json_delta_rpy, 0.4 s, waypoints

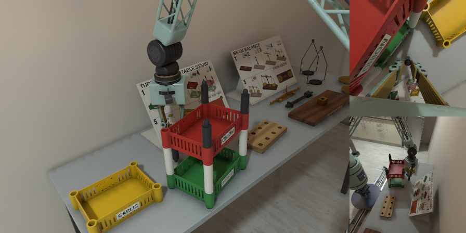R 731 89 109, 0 0 -100, 72 69 0, 25. Base. Camera 21 591 683, 71 -51 -48, -62 -78 -9

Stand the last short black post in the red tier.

{"arm": {"position": {"x": -0.1, "y": 0.0, "z": 2.1}, "grip": 0.00}, "base": {"forward": 0.0, "left": -0.1, "turn_left": 0.0}}
